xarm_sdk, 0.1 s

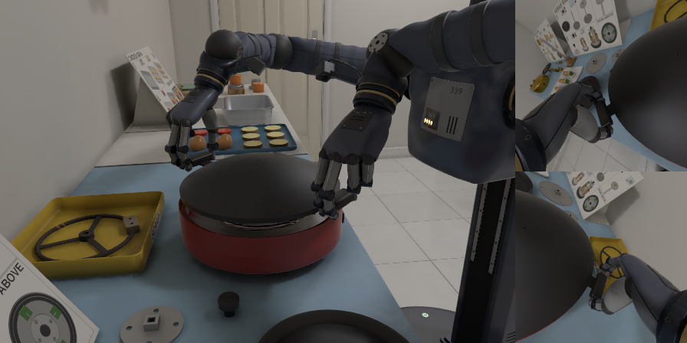R 635 -59 119, 0 0 -100, 85 52 0, 50, tips 15 14 124, 24 79 125, 6 79 125, -10 42 56, -22 42 51. L 470 206 118, 0 0 -100, -85 -52 0, 50, tips 15 -14 124, 24 -79 125, 6 -79 125, -10 -43 56, -22 -42 51. Base. Camera 735 685 376, -26 -89 -36, -95 30 -4
right.set_servo_cartesian([635.3, -59.3, 119.2, 180.0, -0.1, 121.7])
right.set_gripper_position(443)
right.move_thumb(15.3, 13.5, 124.5)
right.move_index(24.0, 78.5, 125.2)
right.move_middle(6.1, 78.7, 125.0)
right.move_ring(-10.1, 42.5, 55.8)
right.move_little(-22.0, 42.3, 50.8)
left.set_servo_cartesian([469.9, 206.3, 117.6, 179.8, 0.1, -58.4])
left.set_gripper_position(444)
left.move_thumb(15.0, -14.2, 124.4)
left.move_index(23.7, -79.3, 125.4)
left.move_middle(6.3, -79.3, 125.3)
left.move_ring(-10.2, -43.0, 56.1)
left.move_little(-21.9, -41.5, 50.6)
base.move(0.0, 0.0, 0.0)

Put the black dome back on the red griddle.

right.set_servo_cartesian([634.5, -59.0, 117.1, 180.0, -0.1, 121.6])
right.set_gripper_position(315)
right.move_thumb(17.2, 43.5, 117.5)
right.move_index(22.7, 63.3, 122.4)
right.move_middle(6.2, 63.6, 121.1)
right.move_ring(-10.6, 41.9, 56.5)
right.move_little(-21.6, 42.3, 50.7)
left.set_servo_cartesian([469.2, 206.6, 114.4, 179.9, 0.0, -58.4])
left.set_gripper_position(313)
left.move_thumb(16.0, -44.2, 117.4)
left.move_index(22.6, -64.9, 123.3)
left.move_middle(5.5, -64.7, 121.1)
left.move_ring(-10.5, -42.7, 56.0)
left.move_little(-21.5, -41.5, 50.5)
